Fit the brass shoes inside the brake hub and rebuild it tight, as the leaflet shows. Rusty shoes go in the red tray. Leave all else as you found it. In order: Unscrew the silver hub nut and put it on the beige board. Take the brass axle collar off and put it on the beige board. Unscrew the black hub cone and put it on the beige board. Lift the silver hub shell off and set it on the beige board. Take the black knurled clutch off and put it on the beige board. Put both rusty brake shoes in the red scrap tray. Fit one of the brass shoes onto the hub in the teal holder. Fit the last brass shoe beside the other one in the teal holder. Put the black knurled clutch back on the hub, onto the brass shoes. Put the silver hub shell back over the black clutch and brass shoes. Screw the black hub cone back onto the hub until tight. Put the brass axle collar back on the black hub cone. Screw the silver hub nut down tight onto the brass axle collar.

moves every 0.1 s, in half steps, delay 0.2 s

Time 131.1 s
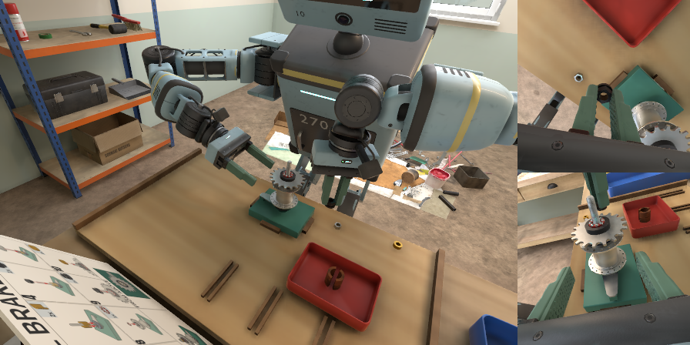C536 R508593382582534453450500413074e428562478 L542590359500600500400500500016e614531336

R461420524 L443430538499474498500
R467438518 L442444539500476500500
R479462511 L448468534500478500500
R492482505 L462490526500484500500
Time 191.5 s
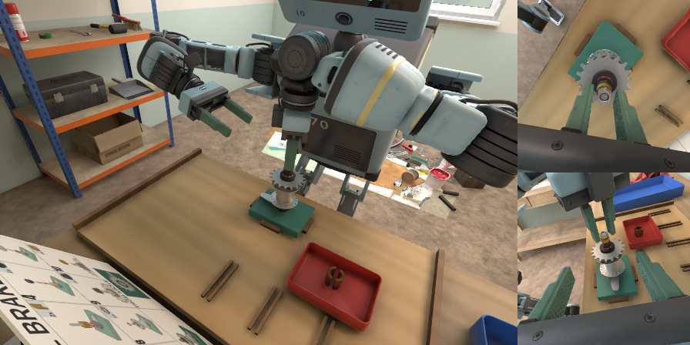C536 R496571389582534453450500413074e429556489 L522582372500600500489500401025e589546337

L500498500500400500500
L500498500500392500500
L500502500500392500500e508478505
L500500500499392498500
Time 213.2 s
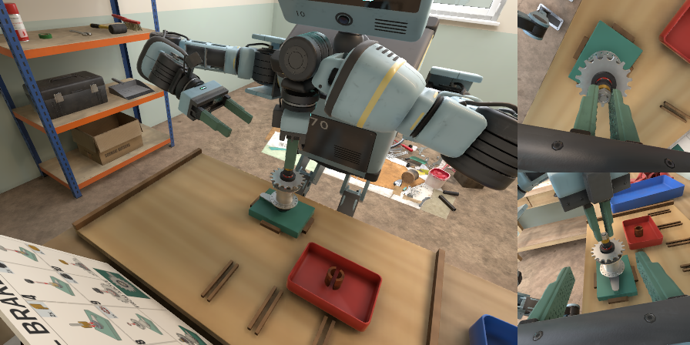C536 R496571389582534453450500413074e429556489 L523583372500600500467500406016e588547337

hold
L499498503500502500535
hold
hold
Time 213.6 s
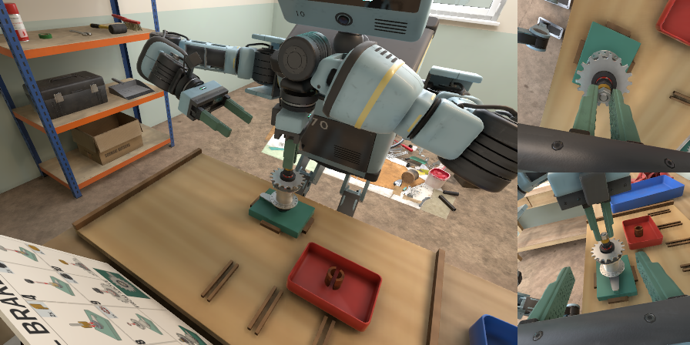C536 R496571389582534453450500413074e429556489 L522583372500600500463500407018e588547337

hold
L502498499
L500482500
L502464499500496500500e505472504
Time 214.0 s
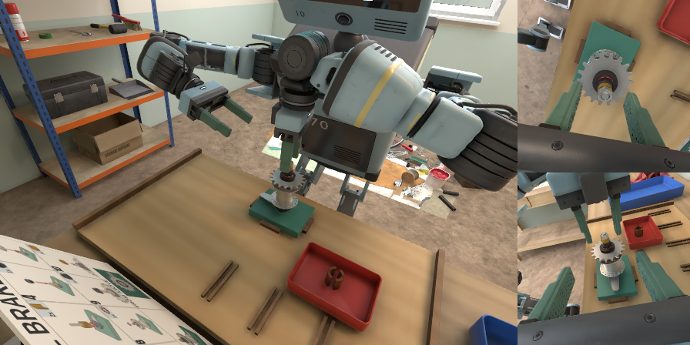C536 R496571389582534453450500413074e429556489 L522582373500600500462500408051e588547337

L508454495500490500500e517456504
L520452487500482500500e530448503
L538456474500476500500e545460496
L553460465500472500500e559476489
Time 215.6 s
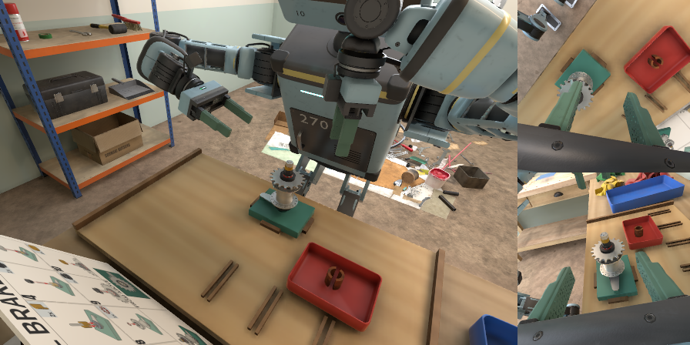C536 R496571389582534453450500413074e429556489 L542563360500600500496500400051e610533336

hold
hold
hold
hold
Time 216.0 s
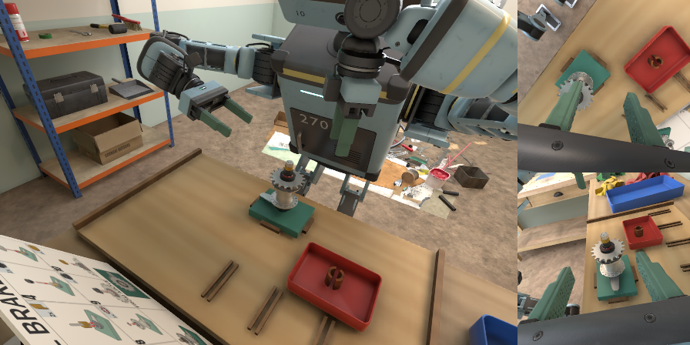C536 R496571389582534453450500413074e429556489 L542563360500600500496500400051e610533336

done
